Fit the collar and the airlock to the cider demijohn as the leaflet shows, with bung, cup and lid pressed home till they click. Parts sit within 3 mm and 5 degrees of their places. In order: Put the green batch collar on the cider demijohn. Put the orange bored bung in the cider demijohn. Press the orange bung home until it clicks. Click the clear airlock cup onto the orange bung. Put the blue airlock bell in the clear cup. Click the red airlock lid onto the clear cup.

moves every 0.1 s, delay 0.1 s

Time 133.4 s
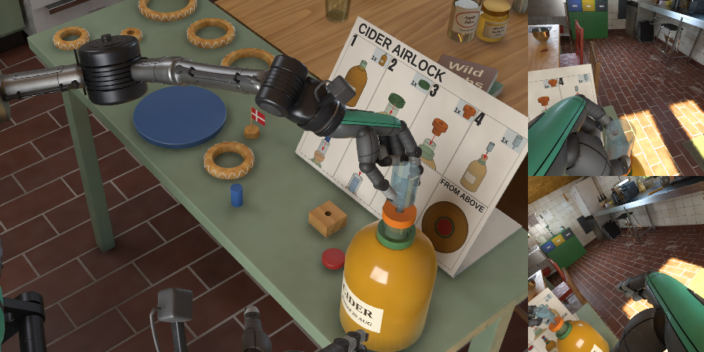C544 R511671369527545585595500470096t515488623i521606624m504606625r487607622l472604602e440729332 L547691442538577450420501440016t515473623i514428625m506455562r490458556l478458551e441681498

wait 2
L499500500
hold
L500505500
L500510500
L500513500
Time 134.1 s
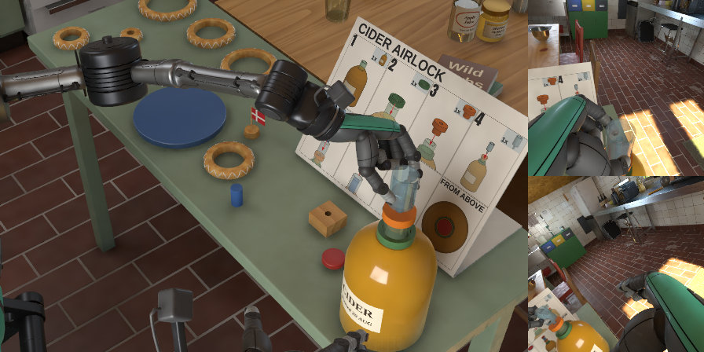C544 R511671369527545585595500470096t515488623i521606624m504606625r487607622l472604602e440729332 L547692442539577450420501440016t515473623i514428625m506455562r490458556l478458551e441682498

L499513500
L499513500
L500516499t503459480i509550473r500499500e499504502
L501516499
Lt504459479i508550476
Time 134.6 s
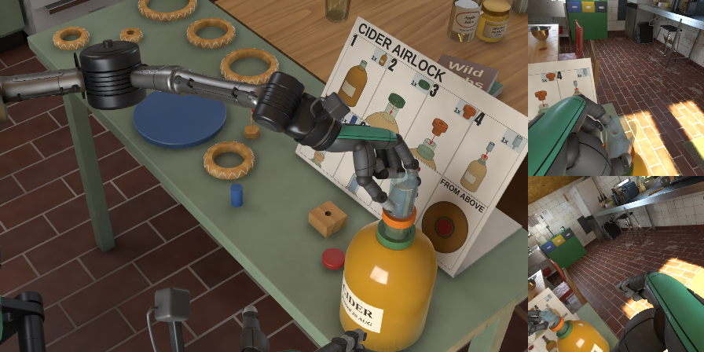C544 R510671369527545585595499470096t515488623i521606624m504606625r487607622l472604602e440728332 L546696442540576449420502440015t517471623i516426624m506455562r490457556l478458551e440684500

hold
hold
L503508500
L502502500
L501498500
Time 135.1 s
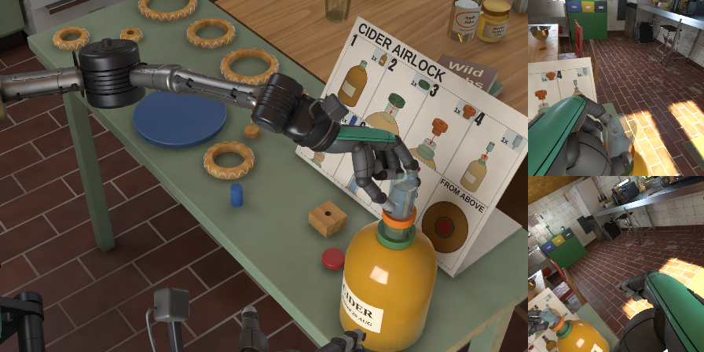C544 R511671369527545585595500470096t515488623i521606624m504606625r487607622l472604602e440729332 L546695442539577450420501440015t518470623i515425624m506455562r490457556l478458551e440683500

L501496500
L500496500
hold
hold
L500498501t503478492i504528493
L500499501t501500500i500501500
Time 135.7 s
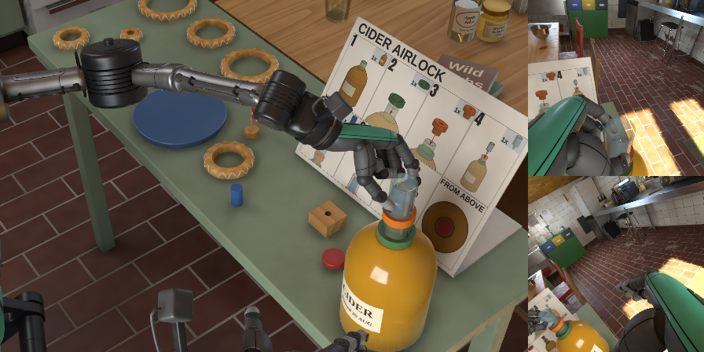C544 R511671369527545585595500470096t515488623i521606624m504606625r487607622l472604602e440728332 L546695442539577450420501440015t516471623i515425624m506455562r490457556l478458551e441683499

L500500500t501500500i500499500
Lt500500499i500497499
Lt500500499
Lt500501499i500498500
Lt500502500i500497501
Li500498500
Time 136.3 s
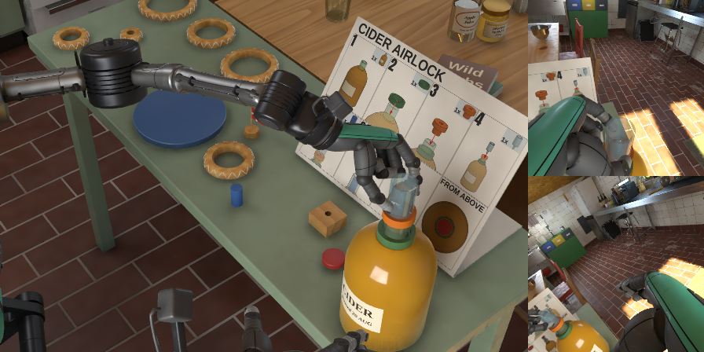C544 R511671369527545585595500470096t515488623i521606624m504606625r487607622l472604602e440728332 L546695442539577450420501440022t516475623i514420625m506455562r490457556l478458551e441683499

Li500501500m500500501
Lt500506501m500501505r500500503l500500503
L498499502t499510501i500498501m500502507r500502506l501502505
L493494510i500499501m500502508r500501504l501504504
L485488519m500500506r500502505l501502504
L476490530m500499504r500502504l500501503
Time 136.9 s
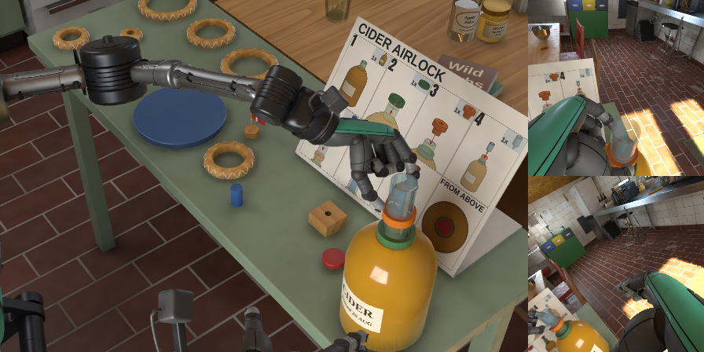C544 R511671369527545585595500470096t515488623i521606624m504606625r487607622l472604602e440728332 L543692446539577450420501440031t515485624i515420625m506457571r490459562l479461556e439683504

L469496538t500501501l500500502e481506547
L465506540m500500502r500500502l500500502e476510550
L464515539500500501500t500497500i500503500m500500501e472513547
L466523536500499501500t501494500i501506500
L467527534500498501500t502478496i503521496m500500498r500500498l501500498
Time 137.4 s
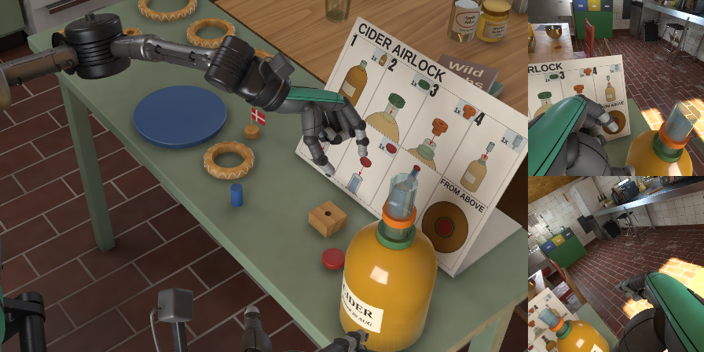C544 R511671369527545585595500470096t515488623i521606624m504606625r487607622l472604602e440728332 L526697466540577450421502439028t515483624i515423625m506457574r490460566l478461559e426689529

L467532533500498501500t500495500i501505500m500499500r500500501l501500500
L468533532500497501500t499505501i499495501m500500501r500500501
L469533532500496501500l500500501
L468531533500495501500e461508525
L467527535500495501500t500502500
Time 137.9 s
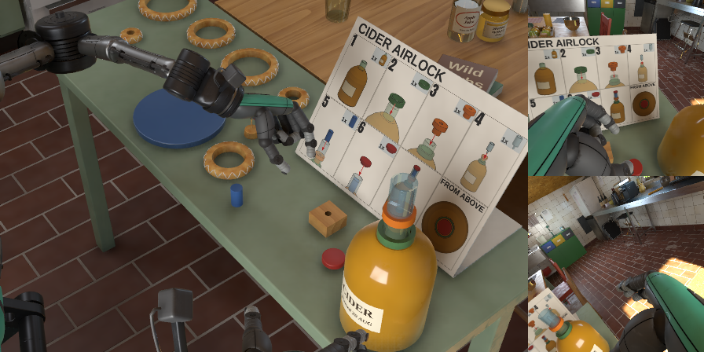C544 R511671369527545585595500470096t515488623i521606624m504606625r487607622l472604602e440729332 L509714484543577454426501433026t515481625i515425626m506457575r490460566l479461559e406697544

L466523536500495501500
L465522537500496501500
L465522537500497501500
L465523537500498501500
L466525535500499501500
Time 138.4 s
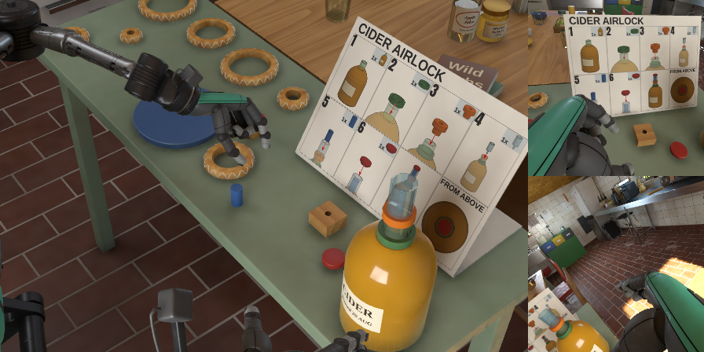C544 R511671369527545585595500470096t515488623i521606624m504606625r487607622l472604602e440729332 L488727506546578457431501428026t515482625i515424626m506457575r490460566l479461559e380697554

L469530532500499501500
L474534528
L483533518
L491527508
L497516502
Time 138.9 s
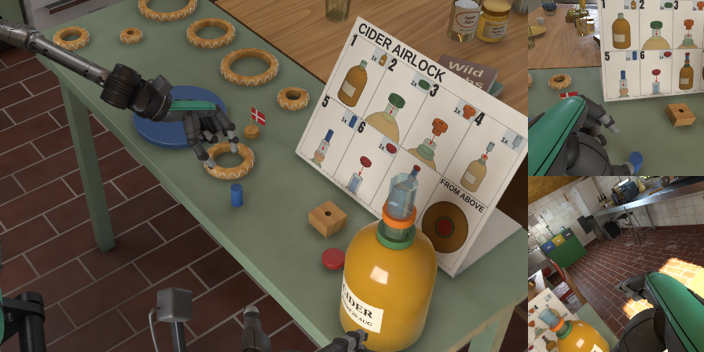C544 R511671369527545585595500470096t515488623i521606624m504606625r487607622l472604602e440729332 L479742516546578457432500427026t515482625i515424626m506457575r490460566l479461559e364693555

hold
L500500500
hold
L501501499t500497500i500503500
L507508494t501491499i501508499m500500499r500500499
L513516488t500497500i500503500m500500499r499500500e520512499
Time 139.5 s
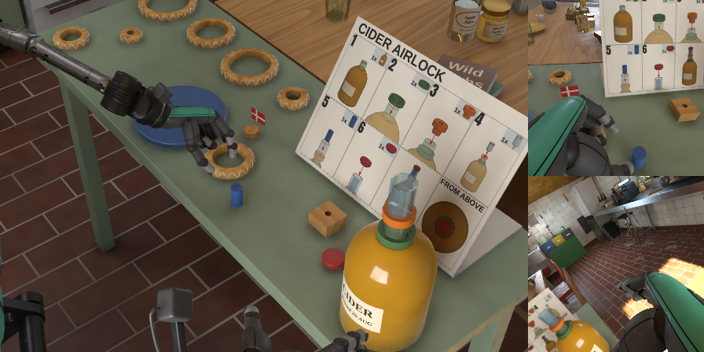C544 R511671369527545585595500470096t515488623i521606624m504606625r487607622l472604602e440728332 L480745515546578457432500427021t515479624i515428625m506457574r490460566l479461559e365695555

L514519487t500493499i500507499r500500499
L512517489t500502500i500499500m500500501r500500501
L508517492i500498500m500500501
L504514495
L502508498
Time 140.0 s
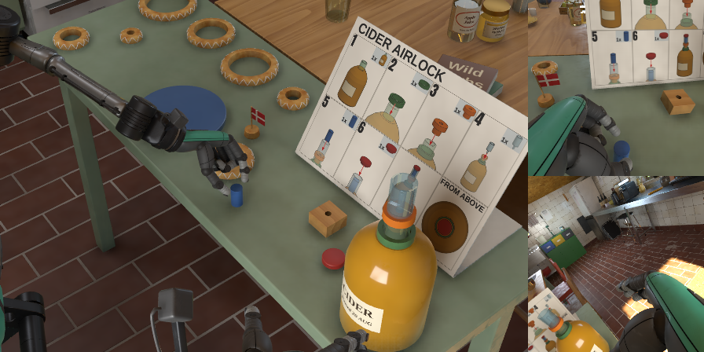C544 R511671369527545585595500470096t515488623i521606624m504606625r487607622l472604602e440729332 L486754510546578457432500427020t515478624i515428625m506457574r490460567l479461559e374702554

hold
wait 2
Lt500495500i500505500
Lt500489500i500510500
Lt500489500i500511500
Lt500497499i500503499m500500499r500500499
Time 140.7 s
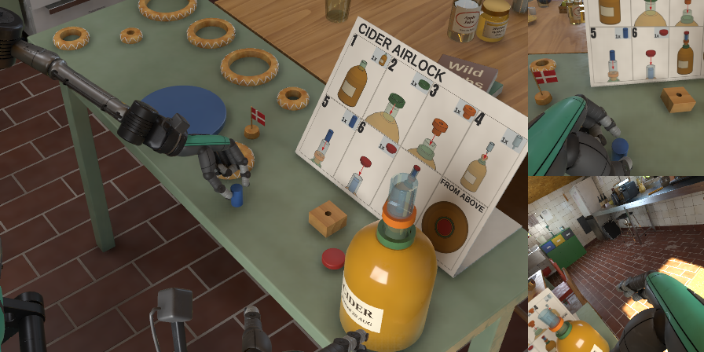C544 R511671369527545585595500470096t515488623i521606624m504606625r487607622l472604602e440729332 L486755510546578457432500427010t515471624i515435625m506457574r490460567l479461559e374702554

Lt500493498i501507498m500500497r500500497l500499498
Lt501487496i502512496l501500497
L501493499m500500497r500500497l501500497
L504480496t502487496i502512496m500500497r500500497l501499498
L509467491m500500497r500500497l500500498
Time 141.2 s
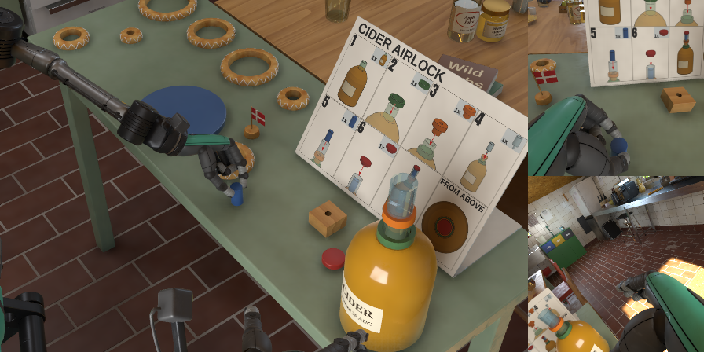C544 R511671369527545585595500470096t515488623i521606624m504606625r487607622l472604602e440729332 L486753510546578457432500427007t515469624i516437625m506456571r490460563l479461556e374701554

L515458485i501513496m500500497r500500497l500500498
L521456479t501488497m500500497r500500497l500500498
L525458474500501500500e536497494
L528461472500502500500m500500497r500499497l500499498
L529463470500503500500
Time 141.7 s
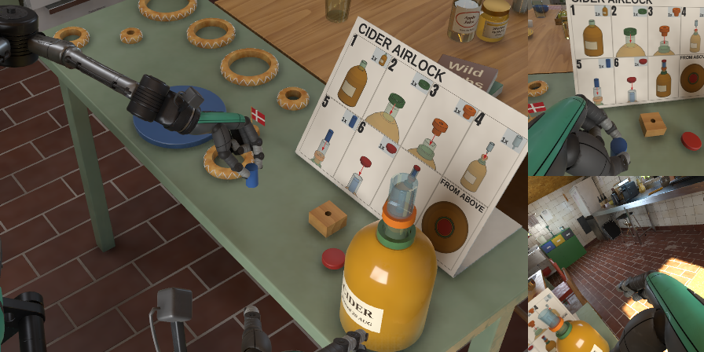C544 R511671369527545585595500470096t515488623i521606624m504606625r487607622l472604602e440729332 L498730498545578457431500428007t515469624i515437625m507456566r490460559l479460553e390700551

L529464469500503500500
L529465469500504500500t501487496i502512497m500499498r500499499l500499499
L529464470500504499500
L528462471500504499500e537485479
L526460472500504500500r499499499e534482478
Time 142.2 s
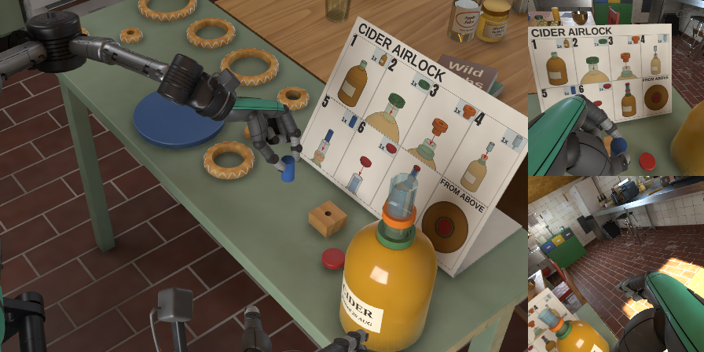C544 R511671369527545585595500470096t515488623i521606624m504606625r487607622l472604602e440729332 L513710481542578453425500433008t515469624i515437625m507455563r490458557l478459551e412696541

L525458474501504500500e532480476
L524457475501504499500e529479475
L524456476500503499500e527477473
L524457476500502500500e526476470
L525458474e524475466
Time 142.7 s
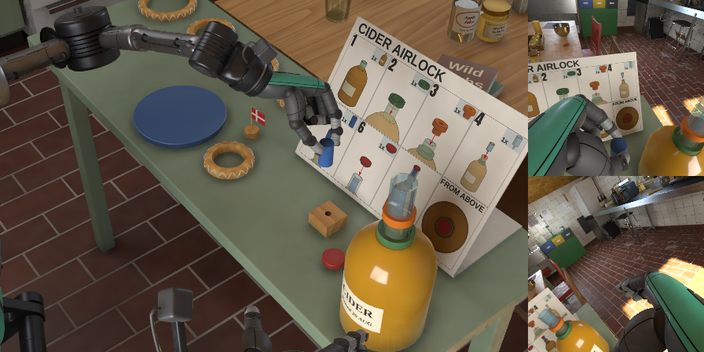C544 R511671369527545585595500470096t515488623i521606624m504606625r487607622l472604602e440729332 L526687467538578451421500439008t515469624i515437625m507455563r490458556l478458551e428684527

L527462472500501499500e523475461
L529467469e521475456
L527478469
L522490474
L515497483
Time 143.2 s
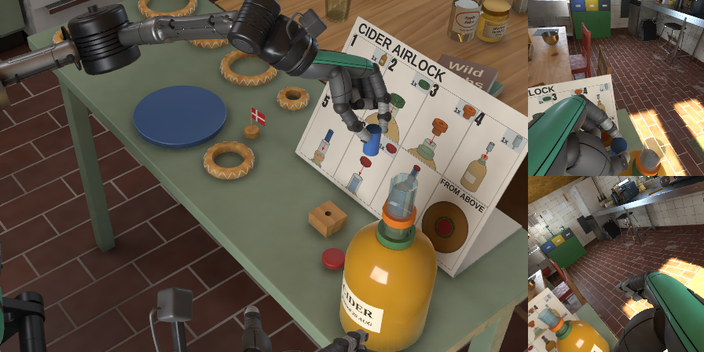C544 R511671369527545585595500470096t515488623i521606624m504606625r487607622l472604602e440729332 L539674453537579450420499440007t515469624i515437625m507455563r490458556l478458551e438673504

hold
hold
hold
L500500500
L503500496
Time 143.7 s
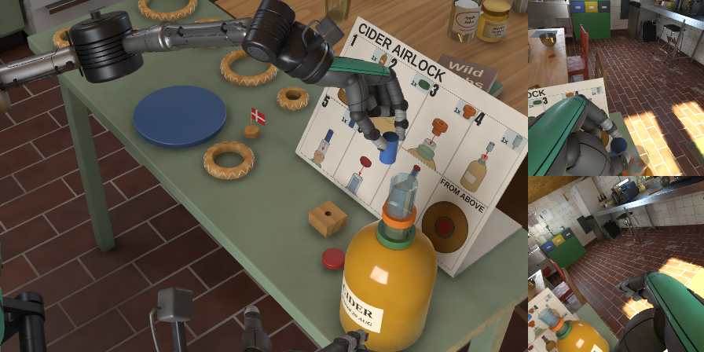C544 R511671369527545585595500470096t515488623i521606624m504606625r487607622l472604602e440728332 L542673450538578450420500440007t515469624i515437625m507455563r490458556l478458551e439672502

L506501491501500500500
L509501487
L510503484501500499500
L509504486e502493484
L506505492e500492492
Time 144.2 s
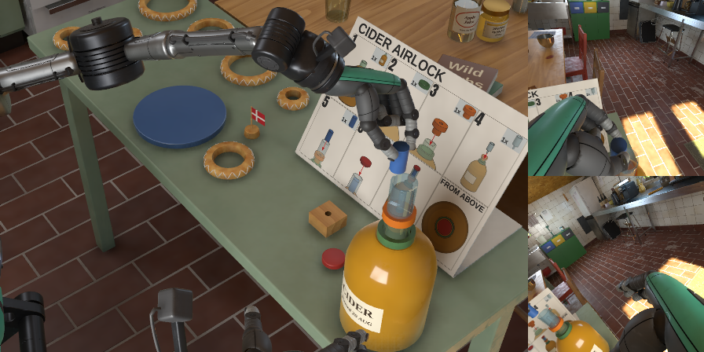C544 R511671369527545585595500470096t515488623i521606624m504606625r487607622l472604602e440729332 L546675444538579451420501440007t515469624i515437625m507455563r490458556l478458551e440670493

L503504497e499494498
L500504499
L500506500
L500509500e500501504
L500513500e499502506
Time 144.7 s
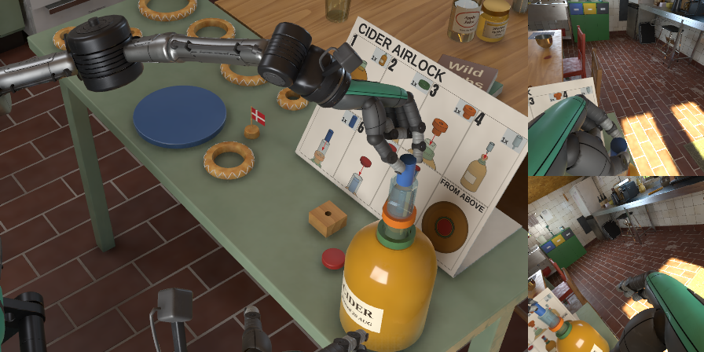C544 R511671369527545585595500470096t515488623i521606624m504606625r487607622l472604602e440729332 L547678442538579451420501440007t515469624i515437625m507455563r490458556l478458551e440669494

L499514501
L499511500
L500505501
L500501500
hold
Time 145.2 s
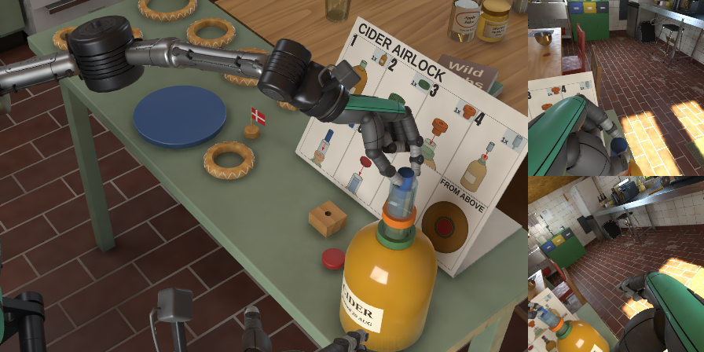C544 R511671369527545585595500470096t515488623i521606624m504606625r487607622l472604602e440728332 L547683442538579451420501440007t515469624i515437625m507455563r490458556l478458551e440671496

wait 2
L499500500
Lt501491498i501510497
L499499500t500497499i500503499
Lt500501500i500499500
Lt500501500i500499500
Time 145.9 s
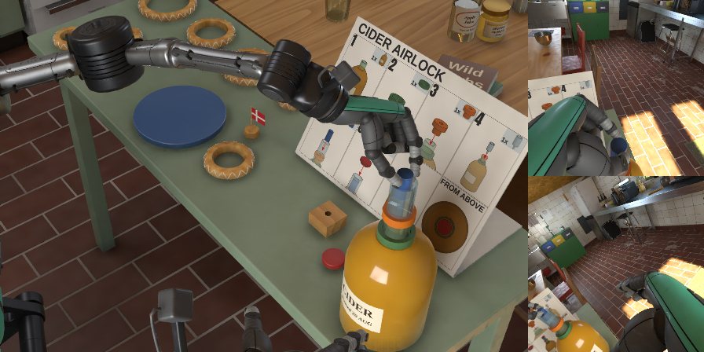C544 R511671369527545585595500470096t515488623i521606624m504606625r487607622l472604602e440728332 L547683442538579451420501440009t515470624i515436625m507455563r490458556l478458551e440671496

Lt500501500i500498500
L500500500t500502500i500498500
Lt500503500i500498500
Lm500500502r500501501l500501501
Li500499500m500501506r501503503l500502504
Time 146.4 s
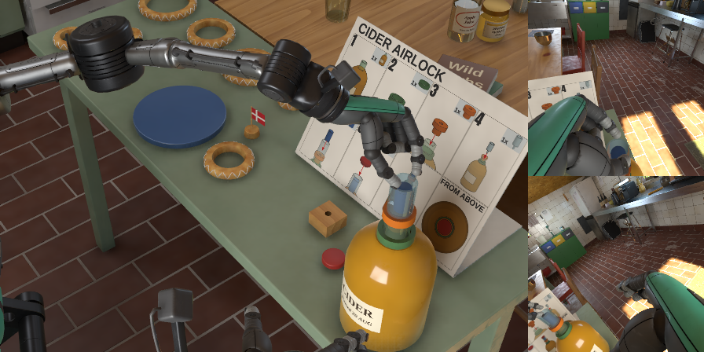C544 R511671369527545585595500470096t515488623i521606624m504606625r487607622l472604602e440728332 L547683442538579451420501440014t515473624i515433625m507455564r490458556l478459551e440671496

Lt500501500m500502507r500501506l500501503
Lr500501505l501502503
Lt500501500m500501504l501501504
Lr500500502
L499498501t500503500i500497500r500500502l500499503
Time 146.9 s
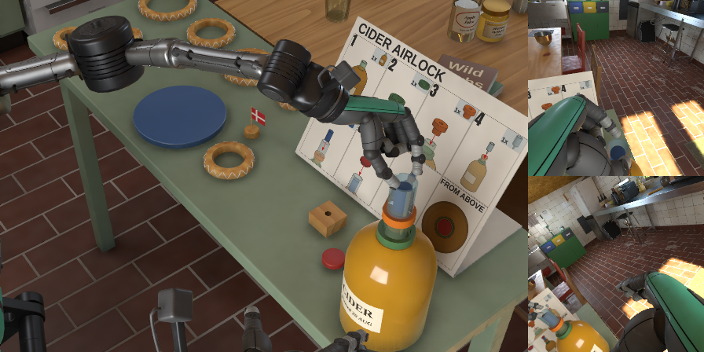C544 R511671369527545585595500470096t515488623i521606624m504606625r487607622l472604602e440728332 L547683442538579451420501440014t515474624i515432625m507458572r490460563l479461558e440671496

L494492507t500509500i500492500m499499502r500500502l500500502
L488488514t501514500i500487500r500500502
L481497523t501514500i500486500
L476513530500499501500t500510500m500499501
L477529529500498501500r500500501e486515542
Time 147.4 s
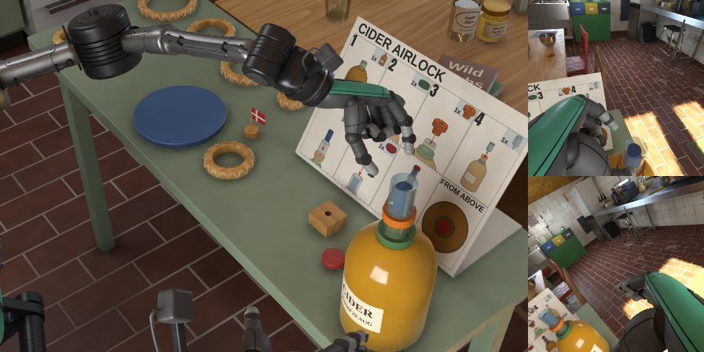C544 R511671369527545585595500470096t515488623i521606624m504606625r487607622l472604602e440728332 L540683451539579452421501439039t515490624i515416626m506457574r490460565l478461559e437673509

L481539523500497501500e487517534
L485545517500495501500e490519525
L487547514501492502500e492519517
L488545513501488502500e495517510
L489540511501486502500e498514504
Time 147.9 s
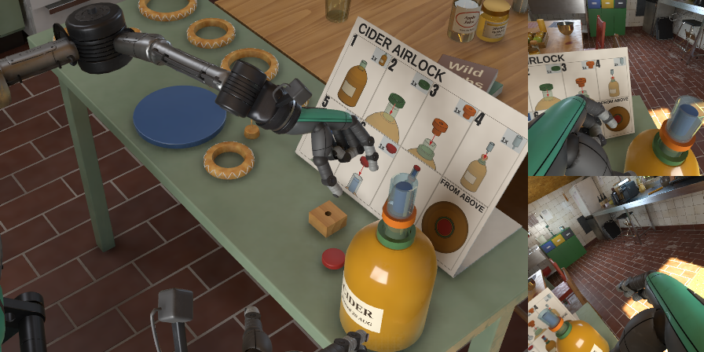C544 R511671369527545585595500470096t515488623i521606624m504606625r487607622l472604602e440728332 L532706461544580458430501429042t515492624i515415626m506456574r490460566l478461559e431682522

L489534511501484502500e501511499
L489527511501483502500e501508498
L486527514501484502500e499509501
L483534518501485502500e496513505
L484539519501489501500e494516507
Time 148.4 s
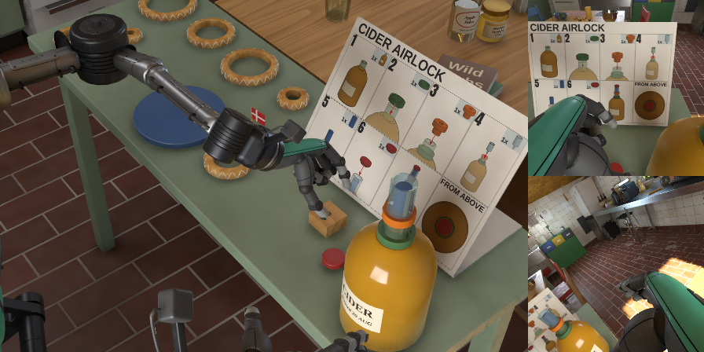C544 R511671369527545585595500470096t515488623i521606624m504606625r487607622l472604602e440729332 L525723470551582473454500411042t515492624i515415626m506456574r490460566l478461559e431688522

L486543517500493501500e492518509
L490546514500496501500e493519507
L494545509e495519503
L498537506e497515500
L500527502
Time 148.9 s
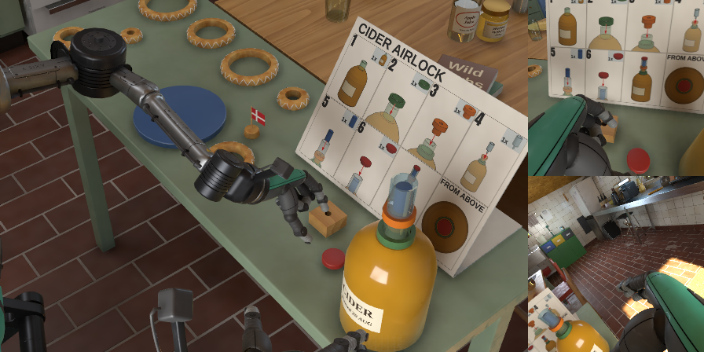C544 R511671369527545585595500470096t515488623i521606624m504606625r487607622l472604602e440728332 L521747477552582477461500408042t515492624i515415626m506456574r490460566l478461559e427698525

L500514500
hold
hold
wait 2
L508508496t500497500i500502500
L516517493500499500500t500495500i500503500
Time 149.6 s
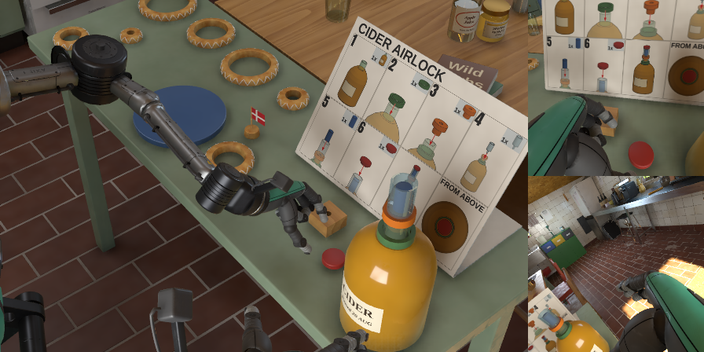C544 R511671369527545585595500470096t515488623i521606624m504606625r487607622l472604602e440728332 L521750476552582477460500408041t515492624i515415626m506456574r490460566l478461559e428700523

L517520492t500490500i500508500m500500498r500499498l501499498
L514518493t500499500i500501500m500501500r500499500l501500500
L509516495500500499500t500495500i500505500m500500499r500500499
L505513497t500503500i500499500m500500501r500500501l500500501e503504492
L502508499i500499500
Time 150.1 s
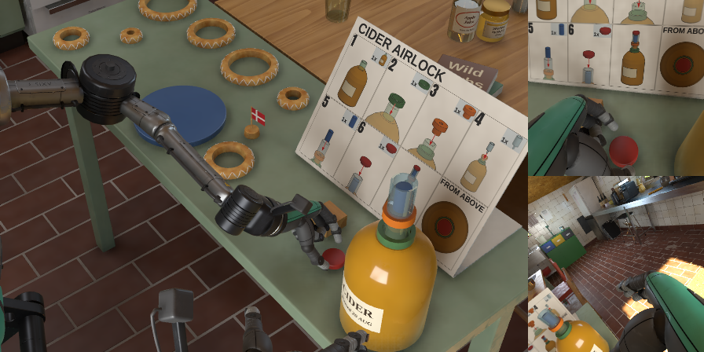C544 R511671369527545585595500470096t515488623i521606624m504606625r487607622l472604602e440728332 L529760473553582478461500408031t515485624i515421626m506456573r490460565l479461559e432705516

hold
hold
hold
Lt500497500i500503500
L500500500t500491500i500508500
Lt500498500i500502500
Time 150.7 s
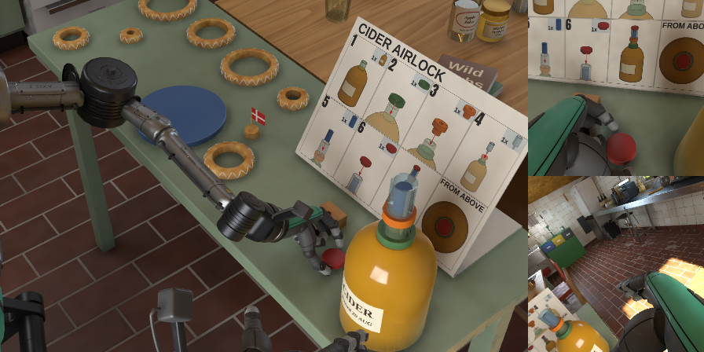C544 R511671369527545585595500470096t515488623i521606624m504606625r487607622l472604602e440728332 L529761473553582478461500408030t515484624i515422626m506456574r490460566l479461559e432705515

Lt501486498i501513498m500500499r500500499l500500499
Lt500499500i500503500m501500500r500501500l500501500
Lt500501500m500500501l500500501
Lt501483497i502518496m500500499r500500499l500500499
Lt504463488i505536486m500500497r500500497l501500497
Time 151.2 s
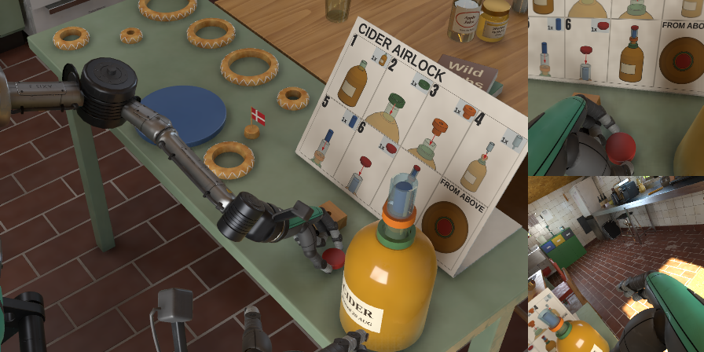C544 R511671369527545585595500470096t515488623i521606624m504606625r487607622l472604602e440728332 L529762473553582478461500408022t515480624i516428625m506456573r490460565l478461559e432705515

L500497500t505452478i507545477l501500497
L500487500t506453478m500500497r500500497l501499497
L500474499t506452477i508546476m500500497r500500497
L500461498t506454478i508548475m500500497r500500497l500500498e502482506
L500451497t506456479i508550474m500500497r500500497l500500498e503477505
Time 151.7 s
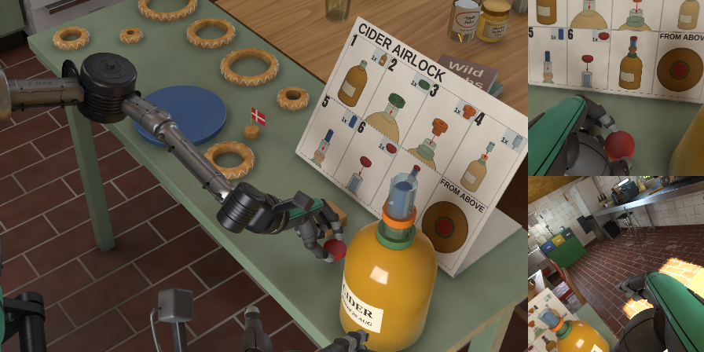C544 R511671369527545585595500470096t515488623i521606624m504606625r487607622l472604602e440729332 L529749472553582478461500408019t515474623i515425625m506456568r490460560l479460555e432701517

L501447496500501500500e502476505
L501447495500503500500m500500497r500499497l500499498e502477503
L501448495500504500500e501478503
L502447494500506500500m500500497l500499498e501477502
L504450493500509500500e500478502
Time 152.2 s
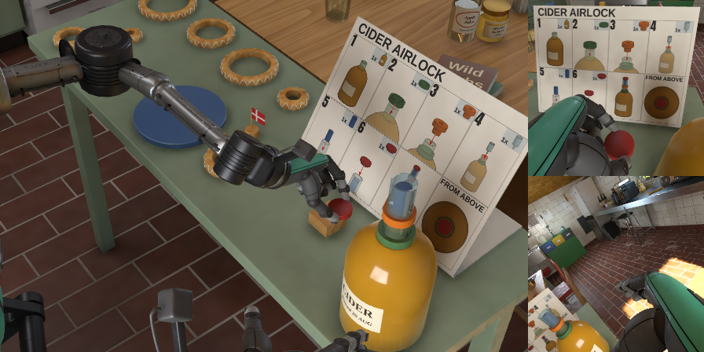C544 R511671369527545585595500470096t515488623i521606624m504606625r487607622l472604602e440729332 L529723470552582475456500410018t515474623i515425625m506456565r490459557l478459552e433688519

L505454492500512500500m500499498r500499499l500499499
L506465492500515500500
L507476493500517501500
L508476492500518500500r499498499
L509470490500517500500
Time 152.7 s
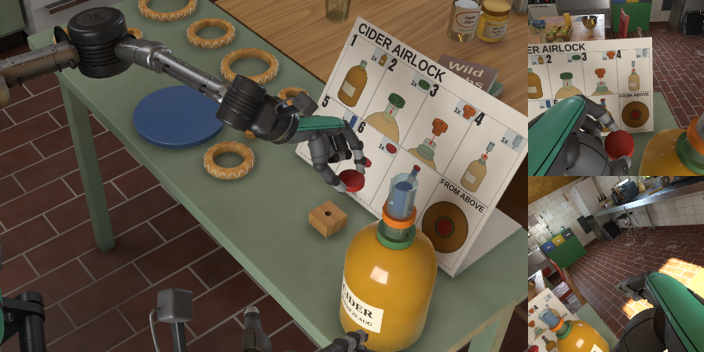C544 R511671369527545585595500470096t515488623i521606624m504606625r487607622l472604602e440729332 L532705464542582461432500426019t515474623i515425625m506455563r490458556l478458551e432682520

L509460488500514500500e503483492
L509453484500510499500e506478485
L511453480500506499500e509477476
L514459478500503500500
L515473478
